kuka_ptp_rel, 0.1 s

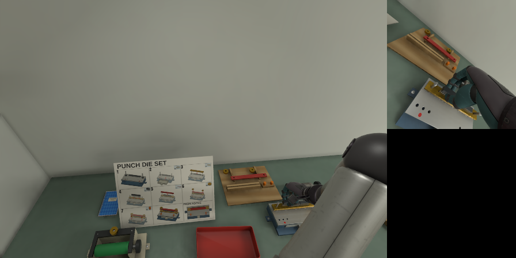R joints 53 45 1 105 -101 -29 55, 436 -316 98, 0 0 -100, 100 2 0, 9, tips 15 34 124, 23 58 125, 6 58 126, -10 43 56, -22 42 51. Torso joints 767. Base. Camera 28 143 846, 79 -8 -61, -10 -100 0

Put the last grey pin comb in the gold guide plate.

PTP_REL {A1 0.10, A2 0.29, A3 0.04, A4 -0.14, A5 0.19, A6 0.02, A7 -0.31}
GRIP(0.0)
